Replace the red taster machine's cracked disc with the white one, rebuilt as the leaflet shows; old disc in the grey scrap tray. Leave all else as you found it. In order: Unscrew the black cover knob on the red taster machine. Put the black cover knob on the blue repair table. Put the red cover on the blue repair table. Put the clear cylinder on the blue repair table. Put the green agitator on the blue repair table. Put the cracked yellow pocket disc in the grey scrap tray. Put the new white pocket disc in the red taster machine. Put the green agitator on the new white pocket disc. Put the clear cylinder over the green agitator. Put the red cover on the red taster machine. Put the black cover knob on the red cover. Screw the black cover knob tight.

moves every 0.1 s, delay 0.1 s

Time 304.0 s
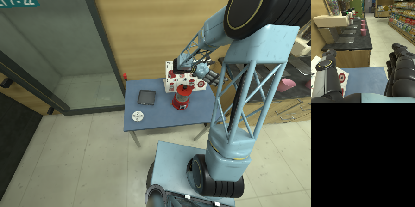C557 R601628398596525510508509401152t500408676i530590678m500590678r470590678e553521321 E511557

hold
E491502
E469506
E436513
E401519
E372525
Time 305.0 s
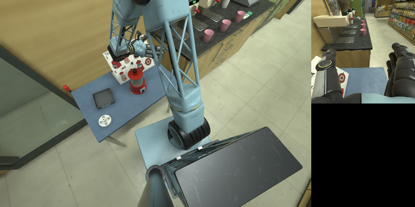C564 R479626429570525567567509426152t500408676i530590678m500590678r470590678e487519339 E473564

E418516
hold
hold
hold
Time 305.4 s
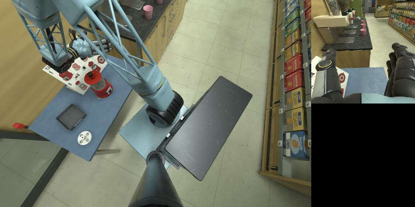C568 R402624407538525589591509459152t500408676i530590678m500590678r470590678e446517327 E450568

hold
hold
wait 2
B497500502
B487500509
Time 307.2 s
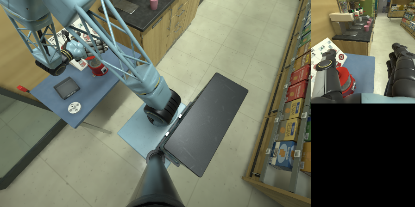C569 R397624404535525590592510462152t500408676i530590678m500590678r470590678e443517326 E448569

hold
E501499
E516489
E543469
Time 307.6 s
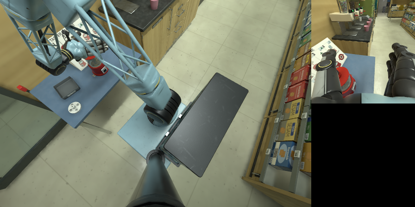C569 R398624405536525590592509461152t500408676i530590678m500590678r470590678e444517326 E448569

E578444
E609421
E628408
E629407
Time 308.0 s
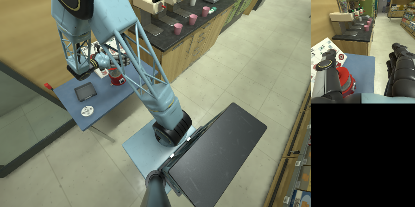C559 R442627420557525579579509440152t500408676i530590678m500590678r470590678e467520333 E463559

E612419
E580442
hold
hold
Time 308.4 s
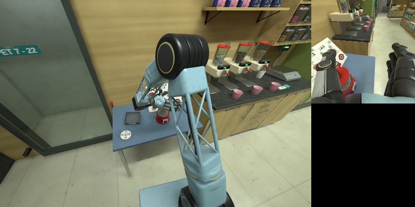C538 R537634420587525543542509410152t500408676i530590678m500590678r470590678e518527331 E491538

hold
hold
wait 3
Ri500502499r500502499
Ri500511495r500511495
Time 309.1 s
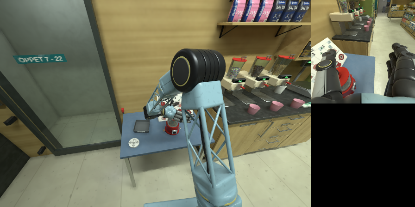C535 R550635416590525537536509407152t500408676i530590678m500590678r470590678e526528329 E494535

Ri500517491r500517491
Ri500523487r500523487
Ri500521487r500521487
Ri500519487r500519487
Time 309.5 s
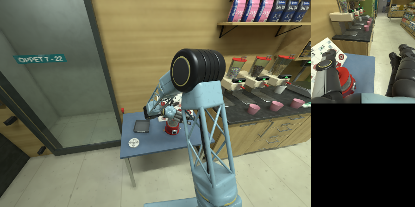C535 R550635416590525537536509407152t500407676i530609668m500590678r470609668e526528329 E494535

Ri500512491r500512491
hold
hold
R502502500501502502500t500504500m500497500
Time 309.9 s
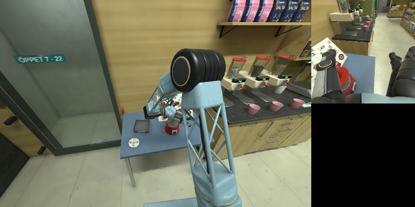C535 R550635416590525537536509407152t500407676i530624658m500590678r470624658e526528329 E494535

R504504499503504504500t500507500m500493500
R506508499505508507500t500510500m500490500
R508511498507511509500t500510500m500490500
R508512499509513511500t500510499m500490499
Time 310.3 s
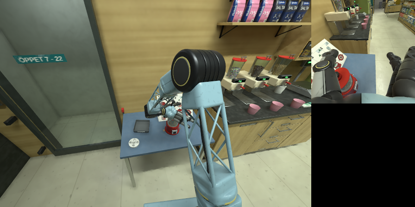C535 R552638416590529531527517405143t500416676i530624658m500581679r470624658e526529330 E494535

R508513498509513511500t500508499m500490499
R507513498509514511500t500507500m500489500
R506513499509514511500t500506500m500489500
R505512500510514511500t500507500m500489500
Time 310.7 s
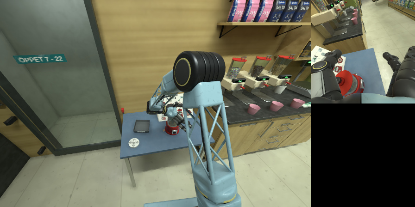C535 R555643414590540518505532405121t500425676i530624658m500569678r470624658e528530333 E494535

R504512499510514511500t500507500m500488500
R502512499509514510500t500508500m500488500
R502512500509514510500t500508499m500488500
R501511501510514510500t500509500m500488500
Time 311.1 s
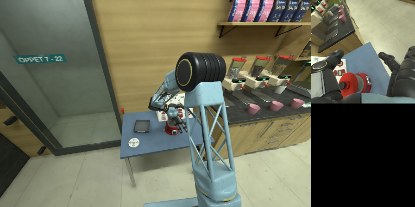C535 R556649414586551507481544412099t500432676i530624658m500555678r470624658e530532335 E494535

R500511502510515509500t500509500m500488500
R499511503509515509500t500509500m500488500
R499511503509515509500t500510500m500488500
R499510503510515509500t500510500m500489500
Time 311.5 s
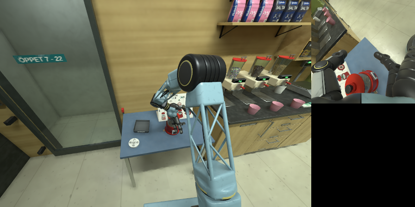C536 R556654415579561497458552426076t500442676i530624658m500541678r470624658e532533337 E494535

R497509504510515509500t500509500m500495500
R496510505510515508500t500510500m500496500
R497509505509515508500t500511500
R496508506509516508500t500512500
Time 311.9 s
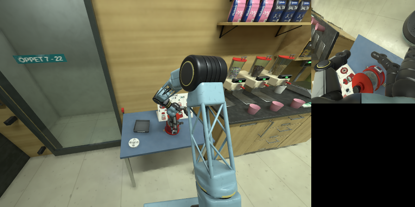C535 R554658416571570491437556445058t500452676i530624658m500534678r470624658e534535339 E494535

R495507508509516508500t500512500
R495507508509516508500t500506499i500499500m500490498r500499500
R495507508509516508500t500501500i500501499m500499500r500501499
R495507509509516508500t500502500m500501500
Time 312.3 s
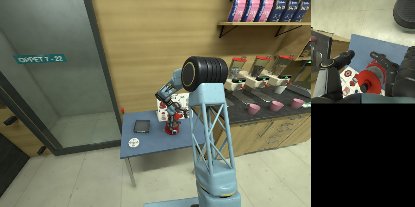C535 R552661419560579485421553469042t500463676i530622660m500529677r470622660e537536342 E494535

R494506511509516507500t500502500
R494505512509516507500t500503500i500504496r500504496
R494504512509516507500
R494503512509516507500
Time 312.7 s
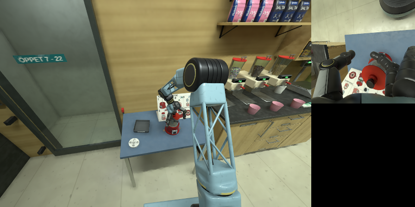C535 R549664424548586484412548495043t500465676i530622659m500532678r470622659e539538344 E494535

R494503513508517507500i500504496r500504496e511503504
R493503515508517508500i500503497
R494502516508517508500
R494501516508517507500
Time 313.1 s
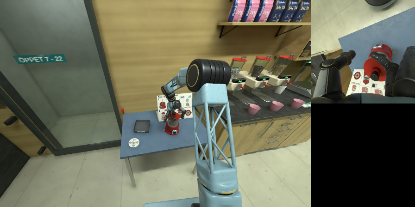C535 R546665429535592484410538522043t500466676i530621660m500532678r470622660e542539345 E494535

R494500516508517507500
R495500517508517507500i500503497
R495499518508517507500
R494498519507517507500
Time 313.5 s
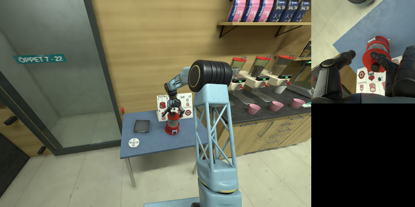C535 R543666437523597488416526547043t500466676i530620661m500532678r470622660e544541347 E494535

R495497520507517508500i500503497
R496496521507517508500
R496496520507517508500i500503497
R496496520506517507500i500503497
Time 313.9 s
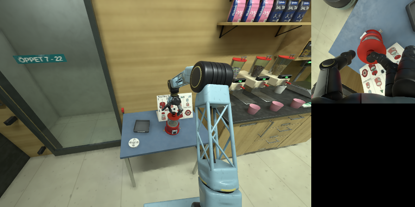C535 R541664445510599493428512568043t500466676i530619662m500532678r470622660e547542349 E494535

R497495520506516507500i500503497
R498495516505512506500i500503497
R499496510503511504500
R499498505502523502500
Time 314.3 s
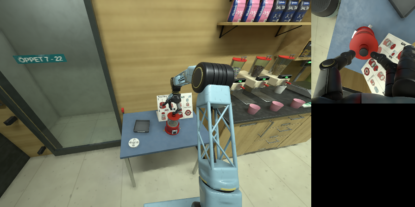C535 R539663452501600499443501582043t500466676i530616664m500532678r470622660e549543350 E494535

R499500502501538500500
R500500500501546500500i500506495
R500500500500548500500
R501500499500549500500
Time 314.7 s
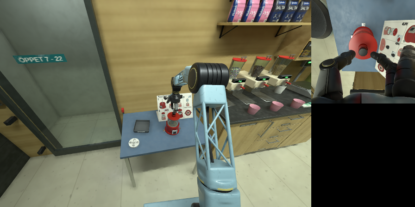C535 R540662453500600500493500600043t500466676i530616664m500532678r470622660e545543350 E494535

R500500500500549500500i500505496
R499499500500548500500i500505496
R500499500500548499500i500505496
R500500500500548499500i500505496
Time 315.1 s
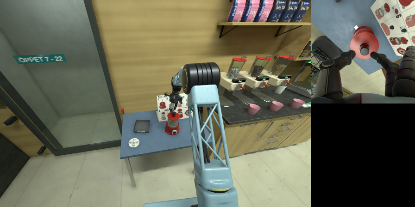C535 R539662453499600500559500581043t500466676i530621660m500532678r470622660e538543349 E494535

R499500499500548500500
R500500499500548500500
R501500500500548500500
R500500500500548499500i500502498
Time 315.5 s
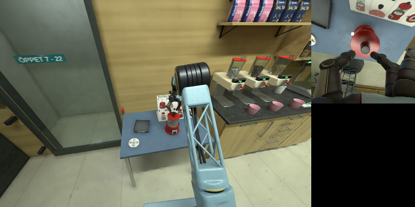C535 R539662453500600500597500524043t500466676i530623658m500532678r470622660e530544349 E494535

R500500500500543499500
R500500500500525500500
R500500500500508500500
R501500500
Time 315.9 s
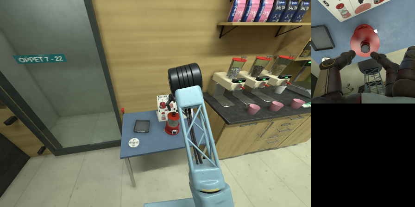C535 R540662453500600500597500476043t500466676i530623659m500532678r470622660e524545349 E494535

hold
hold
hold
Re502501498
R500499500e502503497
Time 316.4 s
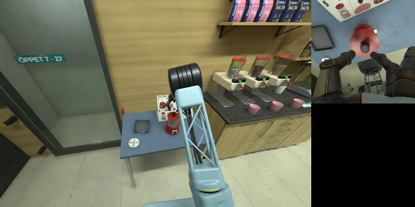C535 R539662453500600500597500477043t500466676i530623659m500532678r470622660e524545349 E494535

Re501505497
Ri500503497e500507497
Re500508496
R500500500e501510496
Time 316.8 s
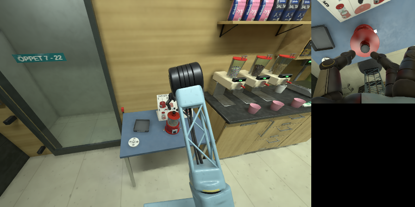C535 R539659453500600500597500477043t500466676i530623659m500532678r470622660e524544348 E494535

Re501511495
Re501512495
Re501513494
Re501514494
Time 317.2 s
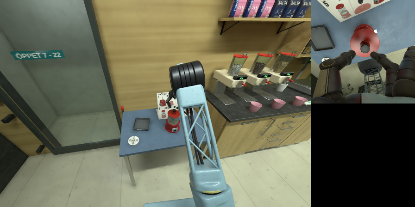C535 R539653453500600500597500477043t500466676i530622659m500532678r470622660e525542347 E494535

Re501516494
Re501516494
Re502516495
Re502516495
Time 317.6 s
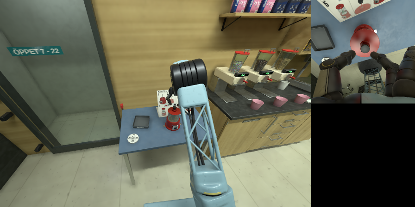C535 R540645453500600500597500477043t500466676i530622659m500532678r470622660e525540344 E494535

R500499501500501500500e501517495
Re501518495
R500500500500500500500e502518495
Re502518496
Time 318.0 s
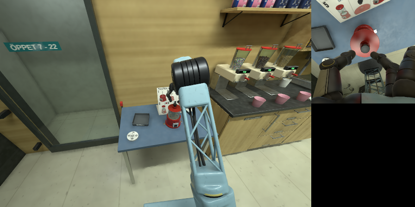C535 R539636453500600500597500476043t500466676i530622659m500532678r470622660e526538342 E494535

R500500500e502518496
Re501519497
Re501520497
Re502520497
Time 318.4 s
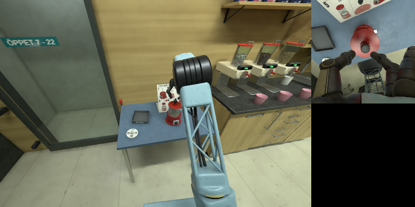C535 R539627453500600500597500476043t500466676i530622659m500532678r470622660e526537340 E494535

Re502520498
Re502520498
Re502520498
Re502520499
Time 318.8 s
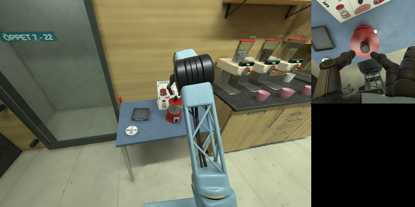C535 R539618453500600500597500476043t500466676i530622659m500532678r470622660e527535339 E494535

Re501518499
Re501515500
R500501500e501512500
Re501510500
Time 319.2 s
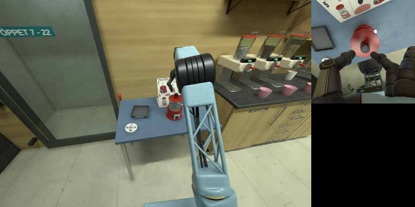C535 R539610453500600500597500476043t500466676i530622659m500532678r470622660e528535338 E494535

hold
Re501506500
hold
hold
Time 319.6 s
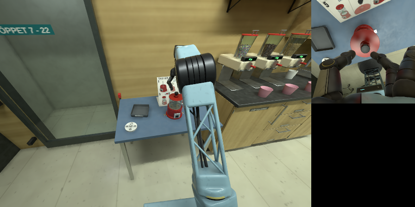C535 R539607453500600500597500476043t500466676i530622659m500532678r470622660e528535338 E494535

hold
hold
hold
R501502500500502500500
R502503501500504500500
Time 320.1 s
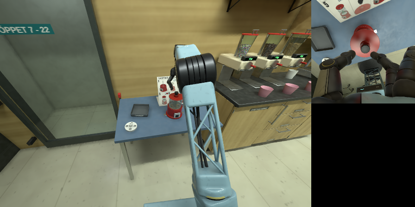C535 R539606453500600500597500476043t500466676i530622659m500532678r470622660e528535338 E494535

R503507501500508500500
R504510502500511500500
R504513501500512500500
R504514502500511500500
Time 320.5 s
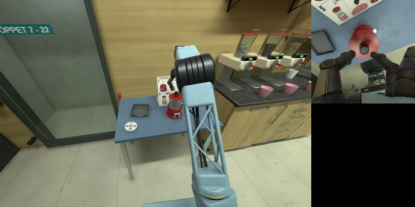C535 R541609454500600500594500466043t500466676i530622659m500532678r470622660e528535339 E494535

R503514501500507500500
R501512500
R500507499
hold
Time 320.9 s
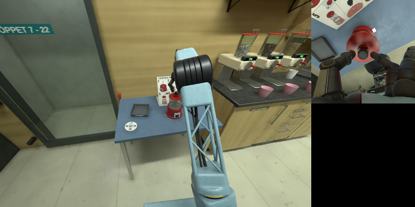C535 R542614454500600500590500457043t500466676i530622659m500532678r470622660e527536340 E494535

R500500500
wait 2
Rt500504500i500502498m500497500r500503497
Rt500507500m500494500
Rt500505500m500490500
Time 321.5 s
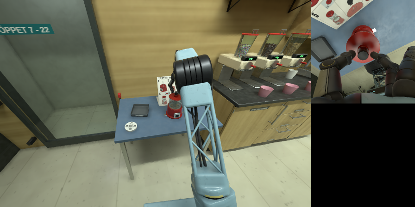C535 R542615454500600500590500457042t500466676i530622659m500532678r470622660e527536340 E494535

R500500499500499500500t500505500i500503497m500496500
Rt500505500m500496500
Rt500503499m500496499
Rt500507498i500500499m500489497r500500499
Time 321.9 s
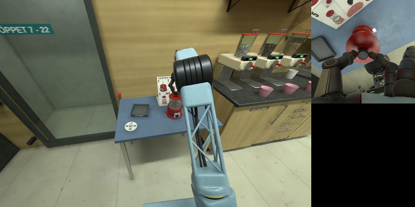C535 R542615454500600500591500458030t500472676i530621660m500526678r470621660e527536340 E494535

R500500500500496500500t500510496i500496503m500483494r500496503
R500500500500481500500i500493506m500482494r500493506
R500500500500465500500t500512496i500494505m500481493r500494505
R500500500500457500500t500513496i500495503m500480493r500496503
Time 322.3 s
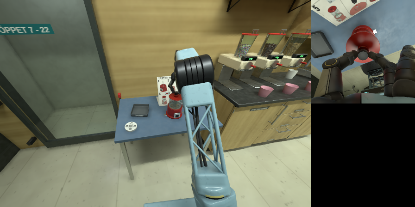C535 R542615454500600500596500474027t500473675i530614666m500524678r470613667e528536340 E494535

R500499500500455500500t500514496i500496503m500478492r500496503
R500499500500455501500t500515495i500497502m500477491r500497502
R500500500500455501500
R500500500500455500500
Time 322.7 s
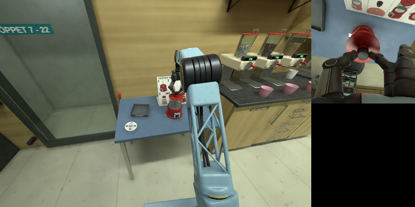C535 R541615454500600500593500537027t500473675i530608671m500523677r470609670e532535339 E494535

R500499500500454500500
R501499500500454500500i500499500r500498501
R501500500500455501500
R501500500500455500500i500498501r500498501
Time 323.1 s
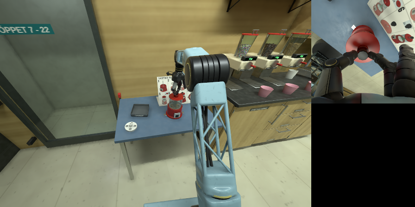C535 R541615454500600500551500586027t500473675i530607671m500523677r470607671e537534339 E494535

R501499501500455500500i500495503r500497502
R501499501500455500500i500494503r500496502
R501500501499455500500
R501499501500455500500
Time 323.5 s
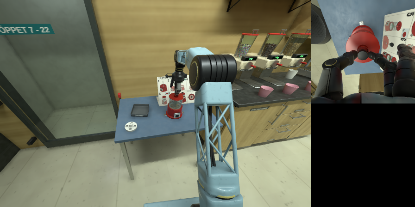C535 R541615454500600500489500599027t500473676i530602673m500523677r470603673e541534339 E494535

R501499501500455500500i500496502m500478492r500497501
R501499501500455500500
R501500501500455500500i500496502r500496502
R501499501500455501500i500497501r500496502
